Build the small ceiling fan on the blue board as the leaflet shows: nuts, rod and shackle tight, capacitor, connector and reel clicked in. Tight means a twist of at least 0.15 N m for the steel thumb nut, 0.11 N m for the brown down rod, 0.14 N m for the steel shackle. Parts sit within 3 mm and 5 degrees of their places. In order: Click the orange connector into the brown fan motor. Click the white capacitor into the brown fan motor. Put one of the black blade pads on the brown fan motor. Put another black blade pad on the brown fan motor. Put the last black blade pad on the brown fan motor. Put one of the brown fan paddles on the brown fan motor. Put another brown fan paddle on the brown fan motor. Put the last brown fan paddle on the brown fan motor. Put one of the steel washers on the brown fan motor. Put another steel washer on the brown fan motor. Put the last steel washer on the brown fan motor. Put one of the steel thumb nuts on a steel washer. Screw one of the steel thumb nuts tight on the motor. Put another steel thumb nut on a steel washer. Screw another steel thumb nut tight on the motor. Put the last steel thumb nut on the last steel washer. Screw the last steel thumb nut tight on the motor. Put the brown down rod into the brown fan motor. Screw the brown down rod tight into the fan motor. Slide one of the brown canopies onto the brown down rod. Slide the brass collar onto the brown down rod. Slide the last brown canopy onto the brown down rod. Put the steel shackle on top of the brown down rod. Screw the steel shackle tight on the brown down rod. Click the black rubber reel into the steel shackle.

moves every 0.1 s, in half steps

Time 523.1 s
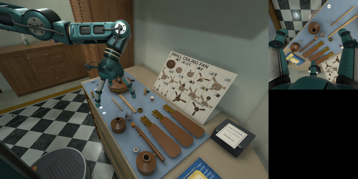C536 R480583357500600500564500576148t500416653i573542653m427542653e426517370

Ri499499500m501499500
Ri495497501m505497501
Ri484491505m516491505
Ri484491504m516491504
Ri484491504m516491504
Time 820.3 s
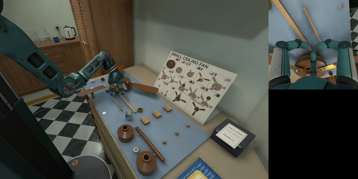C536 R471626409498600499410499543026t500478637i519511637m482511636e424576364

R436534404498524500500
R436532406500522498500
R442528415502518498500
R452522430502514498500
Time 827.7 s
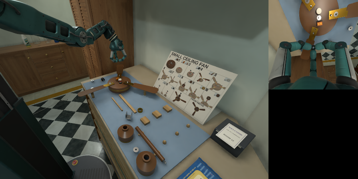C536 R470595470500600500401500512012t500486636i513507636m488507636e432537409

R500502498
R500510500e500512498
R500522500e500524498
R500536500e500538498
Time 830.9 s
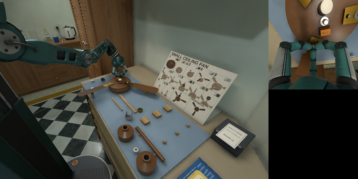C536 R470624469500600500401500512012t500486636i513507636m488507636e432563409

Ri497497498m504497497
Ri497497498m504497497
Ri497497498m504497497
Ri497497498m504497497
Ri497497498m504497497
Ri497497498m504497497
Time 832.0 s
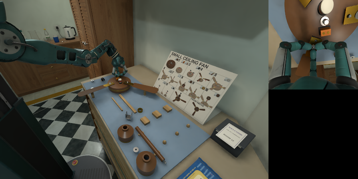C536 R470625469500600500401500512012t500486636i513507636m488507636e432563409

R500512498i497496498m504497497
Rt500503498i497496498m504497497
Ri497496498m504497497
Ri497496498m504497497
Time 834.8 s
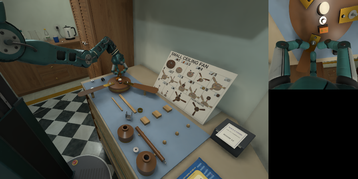C536 R470619469500600500401500511025t500479637i518510636m482510636e432564409

hold
hold
Rt500497502i502501502m498501502
Rt500486510i514508512m486508512
Rt500463517i533519518m467519518
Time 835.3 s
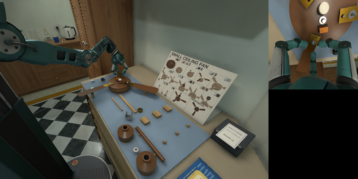C536 R470619469500600500401500511044t500470644i526515644m474515644e432564409

Rt500449513i547527513m453527513
Rt500457505i541523504m459523504
Rt500474499
Rt500488498
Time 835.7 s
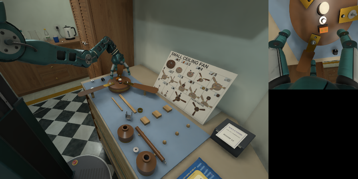C536 R470619469500600500401500511147t500419653i572541653m428541653e432564409

Rt500495499
Rt500497499
hold
R498498500500498500500t500510500i496497500m504497500
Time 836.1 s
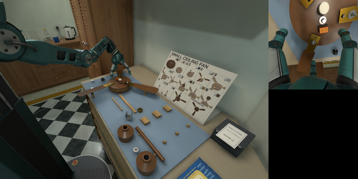C536 R470619469500600500401500511148t500416652i573542653m427542653e432564409

R492494503500496500500t500514500i491495499m509495499
R483488506500492502500t500512500i491495499m509495499
R469482508500486502500t500507500i491495499m509495499
R457482508499480504500t500505500i490494500m510494500
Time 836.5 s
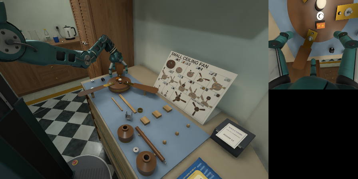C536 R467616471499600500400499505125t500430653i562536652m438536652e430565409

R447486508499476504500t500504500i490494500m511494500
R441494508498472502500t500505500i489494500m511494500
R436500507500470502500t500506500i490494500m510494500
R436506507500470502500t500507500i490494500m511494500
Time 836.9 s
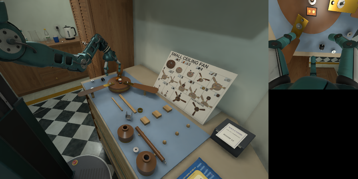C536 R453615473497600499402497483098t500438653i548528652m452527652e424569407

R436510505498470502500t500508500i490494500m511494500
R436512505498468502500t500509500i490494500m510494500
R436514507500466500500t500509500i490494500m510494500
R438518507500466500500t500509500i490494500m510494500
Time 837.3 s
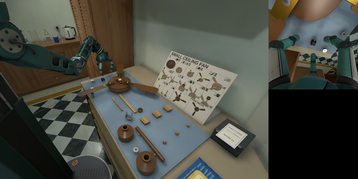C536 R439618474497600497409496459072t500449653i536521653m465520652e417574405

R438522505500468500500t500510500i490494500m510494500
R438524505502468500500t500512500i489494500m510494500
R440526502502466500500t500512500i491495500m506497500
R441528500502466500500t500512500i495497500m504497500
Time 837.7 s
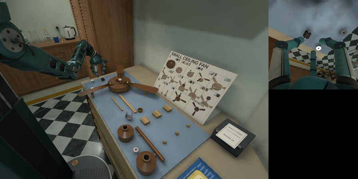C536 R426623475498600497421497438046t500463653i524514653m475514652e411579402

R441530498504468499500t500513500i497498500m504498500
R445526498504470499500t500503499i495497499m505497499
R453522495504472499500t500510496i485491494m515491494
R461516495504478499500t500502500i499500500m501500500
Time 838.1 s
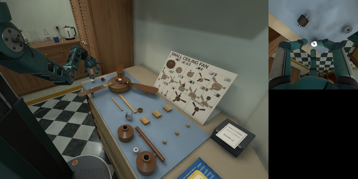C536 R416628474500600499435499424030t500472651i518510651m482511651e406584397

R473510498502486500500t500509498i493496497m507496497
R486504500500492500500t500497502i508504503m493504503
Rt500499501
R500500500
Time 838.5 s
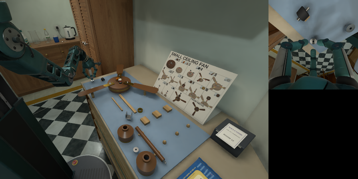C536 R412629474500600500441500419032t500474652i520512652m480512652e405585396

hold
hold
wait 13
R500510498
R500520498
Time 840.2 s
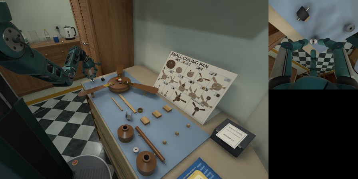C536 R412630474500600500441500420034t500474652i522513653m478512652e405586395

R500530498
R500532500
R500526500
R500514500
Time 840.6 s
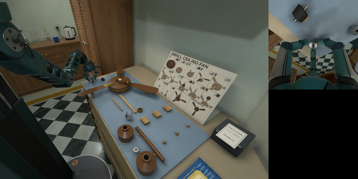C536 R412635474500600500441500420034t500474652i522513653m478512653e405586395

hold
hold
hold
Rt500505500i495497500m504497500
Rt500510500
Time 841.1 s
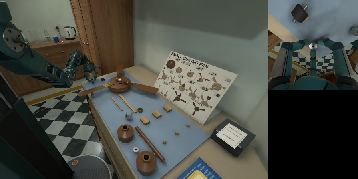C536 R412636474500600500441500420029t500477652i520511653m480512653e405586394

Rt500505500i495497500m505497500
Rt500505500i495497500m505497500
Rt500503499i495497498m504497498
Rt500510495i487493493m512493493
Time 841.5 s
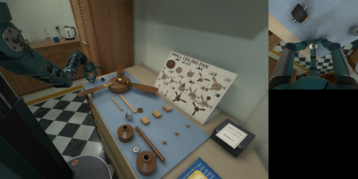C536 R412636474500600500441500420021t500482653i517510653m484509653e405586394

Rt500515492i481489488m518489488
Rt500513493i483490489m516491490
Rt500513494i483490490m517490491
Rt500514493i482490489m518490489
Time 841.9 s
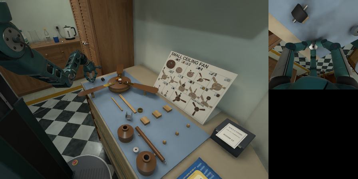C536 R412636474500600500441500420018t500484652i515509652m484509652e405586394

Rt500515492i481489488m519489488
Ri481489489
R500498500
R500494500i481489488m520488488
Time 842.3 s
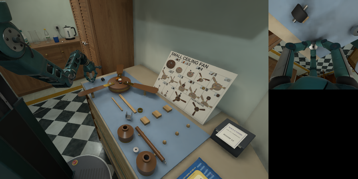C536 R412636474500600500441500420018t500484651i515509652m484509652e405586394

R500482500
R500472498
R500468500
R500472500
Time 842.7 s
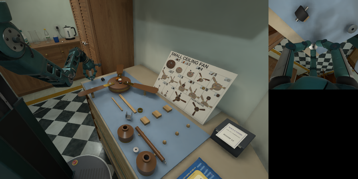C536 R412631474500600500441500420018t500484651i515509652m484509652e405586395

R500480500
hold
hold
hold
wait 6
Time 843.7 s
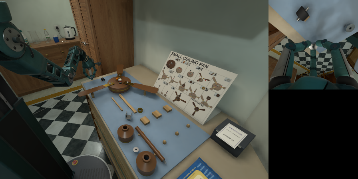C536 R412629474500600500441500420018t500484651i515509652m484509652e405585395

Re499490496
R500502500e499484496
Re501480494
Re501478494
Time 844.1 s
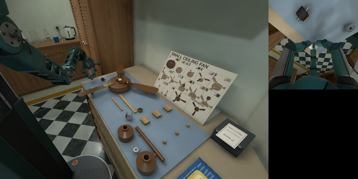C536 R412629474500600500441500420018t500484651i515509652m484509652e405583395

Re501472494
Re501468494
Re499464494
Re499462496
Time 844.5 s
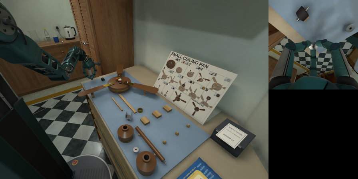C536 R412629474500600500441500420018t500484651i515509652m484509652e405576394

Rt500515492i480490488e499462496
Ri480490488e500460498
Ri480490488e500458500
Ri480490488e500458502
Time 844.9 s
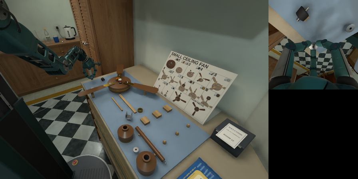C536 R412629474500600500441500420018t500484651i515509652m484509652e405567394

Ri480490488e500458502
Ri480490488e501456504
Ri480490488e499454506
R500498500i480490488e499452508
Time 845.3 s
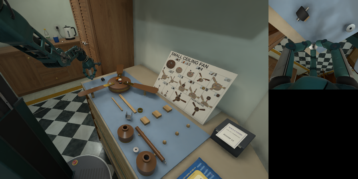C536 R412629474500600500441500420018t500484651i515509652m484509652e405557396

Ri480490488e499456508
Ri480490488e499464508
Ri480490488e499474506
R500498500i480490488e501482504
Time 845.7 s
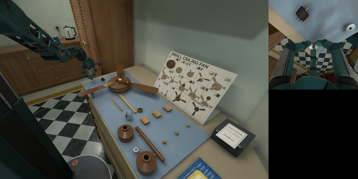C536 R412629474500600500441500420018t500484651i515509652m484509652e405549398

Ri480490488e500490502
Ri480491488
Ri480491488
Ri480491488
Ri480491488
Ri480491488m520488487
R506498497500502500500i480491488
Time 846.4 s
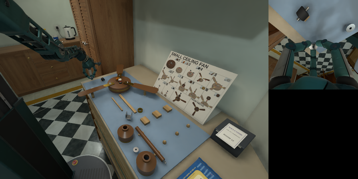C536 R412629474500600500441500420018t500484651i515509651m484509651e405548398

R515496492i480491488
R532492483498504500500i480491488
R551490473496506503500i480491488
R567486462494506503500i480491488
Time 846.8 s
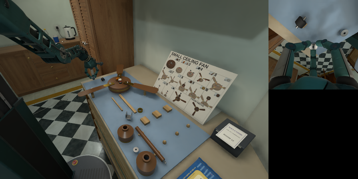C536 R418628471499600499438499421018t500484651i515509651m484509651e408552394

R582482452i480491489
R587474445496500501500t499516492i480491489
R585470442t499517491i478490487m522487486
R580466440500496500500t499519490i475489485m524485484
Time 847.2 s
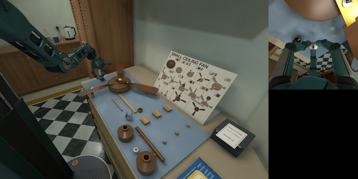C536 R436623460498600497437496422018t500484651i515509652m484509651e415560383

R580468434502492498500t499521488i473487482m527484481
R576474435502492498500i472487482
R566480438504494497500t499521488i473487482
R550486453504496497500t499518490i476489485m525485484
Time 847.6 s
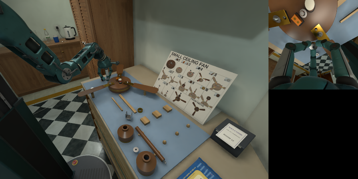C536 R450617448499600498441498419017t500484651i515508651m484509651e420566371

R532494467502498500500t499515492i480492489m521488487
R518498481t499514493i481492490m519488489
R507500493500500500500t499514493i481493490m519488488
Ri481492489
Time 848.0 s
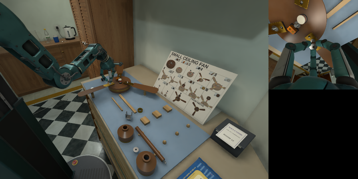C536 R457616441500600500442500418018t500484651i515509652m484509652e421567367

Ri481493489
Rt499514493i481493490
Rt499514493i481493490
Rt499514493i481493490
Rt499514493i481493490
Rt499514493i481493490
Rt499514493i481493490
Rt499514493i481493490
R500502500t499514493i481493490
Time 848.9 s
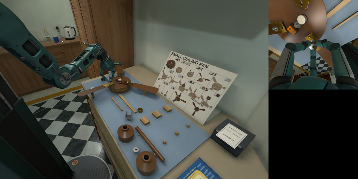C536 R457616441500600500442500418018t500484651i515509652m484509652e421567367

R500504500t499514493i481493490
R500508502500500498500t499514493i481493490
R500510502t499514493i481494490
R500510502t499514493i481494490
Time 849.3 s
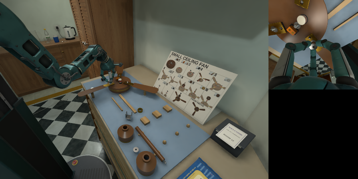C536 R457618442501600500442500418018t500484651i515509652m484509652e420567367

R500506500t499514493i481494490
Rt499514493i481494490
Rt499514493i481494490
R500500500t499514493i481494490
Rt499514493i481494490
Rt499514493i481494490
R500500500t499514493i481494490
Rt499514493i481494490m520488488
Rt499514493i481494490
Rt499514493i481494490
Rt499514493i481494490
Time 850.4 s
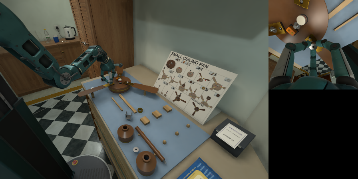C536 R457619442501600500442500418018t500484651i515509652m484509652e420567367

R500504500t499514493i481494490
R500506500t499514493i481494491
R500506500t499514493i481494491
R500504498500524500500t499514493i481494490
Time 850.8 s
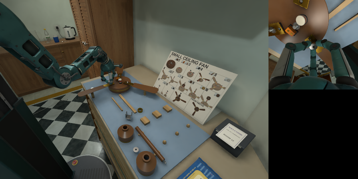C536 R457620442501600500441500419018t500484651i515509652m484509652e420567367

R500502498500568500500t499513493i481494490
R500502498498598500500t499514493i481495490
R500502498498608500500t499515493i480494490m521488487
R500502498500612500500t499517490i477492487m524486484
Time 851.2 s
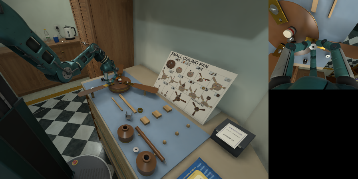C536 R457620441500600499403500477018t500484651i515509652m484509652e420564373

R498502498500612500500t499519489i475491485m526485482
R498502500500610500500t499520489i474490484m527484481
R498502500498610500500t499521488i473490483m528483479
R498502500498610500500t499521488i472489483m529483479
